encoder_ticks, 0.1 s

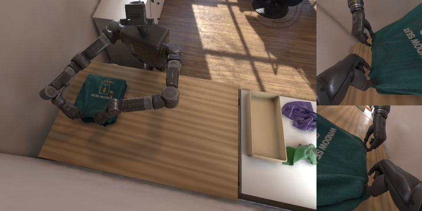R joints 89 17 -48 40 89 -90 -65, 662 -138 87, 0 5 -100, 10 99 5, 19, tips 15 24 124, 15 71 125, 6 43 74, -10 40 66, -22 39 59. L joints 107 27 -96 82 93 -48 5, 613 21 86, 3 -4 -100, -63 77 -5, 17, tips 15 -24 124, 15 -70 126, 7 -43 74, -10 -41 66, -21 -39 59. Torso joints 180. Base. Camera 730 499 1070, -34 -21 -92, -49 87 -1
3066,2245,1507,2505,3066,1022,1307,19,15,24,124,15,71,125,6,43,74,-10,40,66,-22,39,59,3260,2355,959,2981,3107,1498,2109,17,15,-24,124,15,-70,126,7,-43,74,-10,-41,66,-21,-39,59,180,0,0,2048

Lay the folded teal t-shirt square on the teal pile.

3066,2256,1498,2519,3076,1027,1319,19,15,23,124,15,71,125,6,44,74,-10,40,66,-21,39,59,3263,2360,956,2991,3099,1499,2122,17,15,-23,125,15,-70,126,7,-43,73,-10,-41,65,-21,-40,59,179,0,0,2048
